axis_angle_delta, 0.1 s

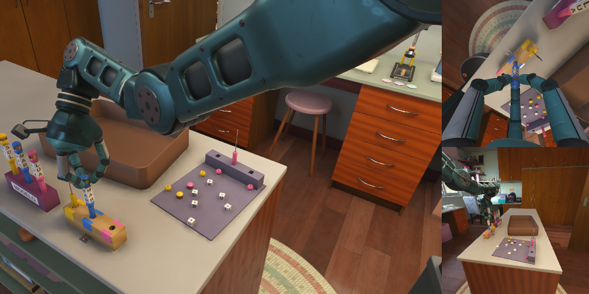R 551 -186 165, 0 0 -100, -1 -100 0, 14, tips 0 -16 153, 13 8 153, -13 8 153. Base. Camera 158 244 614, 20 -80 -56, -96 -28 6

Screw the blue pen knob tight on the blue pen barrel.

position: -0.1 0.0 -0.1; rotation: 0.00 0.08 -1.00 6.5; gripper: 0.0; thumb: 0.0 0.6 -0.3; index: -0.9 -0.5 -0.5; middle: 0.9 -0.5 -0.5
base: 0.0 0.0 0.0
